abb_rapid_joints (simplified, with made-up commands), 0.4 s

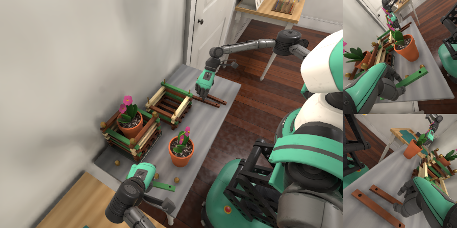R joints 93 49 -90 96 117 -64 -62, 487 -102 844, 0 0 -100, -17 98 0, 12, tips 15 28 124, 15 66 126, 6 44 74, -10 40 66, -21 39 60. L joints 78 100 -71 104 127 -68 -68, 410 413 892, 0 0 -100, -43 90 0, 2, tips 15 -35 124, 16 -61 125, 7 -44 65, -10 -41 57, -21 -41 52. Torso joints 188. Base. Camera 242 513 1514, 37 -49 -79, -80 -60 0
T_ROB_R: MoveAbsJ [93.2,49.2,-89.7,96.2,116.6,-64.2,-61.8], v10, fine, tool0;
T_ROB_R: g_MoveTo 12.3;
T_ROB_R: Set_thumb [15.0,27.6,124.4];
T_ROB_R: Set_index [15.4,65.9,125.7];
T_ROB_R: Set_middle [6.4,43.8,74.4];
T_ROB_R: Set_ring [-9.5,39.8,66.3];
T_ROB_R: Set_little [-21.5,39.3,59.6];
T_ROB_L: MoveAbsJ [77.6,99.5,-71.3,104.2,126.6,-67.6,-67.8], v10, fine, tool0;
T_ROB_L: g_MoveTo 1.9;
T_ROB_L: Set_thumb [15.1,-35.3,124.0];
T_ROB_L: Set_index [15.8,-60.6,125.1];
T_ROB_L: Set_middle [6.6,-43.7,64.7];
T_ROB_L: Set_ring [-9.5,-41.0,57.3];
T_ROB_L: Set_little [-21.3,-40.7,52.0];
Set_torso [187.6];
Set_base [0.0,0.0,0.0];

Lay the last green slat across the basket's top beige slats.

T_ROB_R: MoveAbsJ [93.3,49.2,-89.6,96.2,116.6,-64.3,-61.7], v10, fine, tool0;
T_ROB_R: g_MoveTo 11.7;
T_ROB_R: Set_thumb [15.1,27.7,124.4];
T_ROB_R: Set_index [15.3,65.7,125.6];
T_ROB_R: Set_middle [6.4,43.9,74.6];
T_ROB_R: Set_ring [-9.5,39.8,66.4];
T_ROB_R: Set_little [-21.3,39.4,59.6];
T_ROB_L: MoveAbsJ [77.2,105.9,-65.4,111.6,122.6,-61.7,-46.8], v150, fine, tool0;
T_ROB_L: g_MoveTo 0.0;
T_ROB_L: Set_thumb [17.0,-52.9,117.6];
T_ROB_L: Set_index [18.4,-42.6,118.4];
T_ROB_L: Set_middle [6.6,-44.7,62.7];
T_ROB_L: Set_ring [-10.5,-42.0,56.3];
T_ROB_L: Set_little [-21.2,-41.3,51.1];
Set_base [0.0,0.1,0.0];
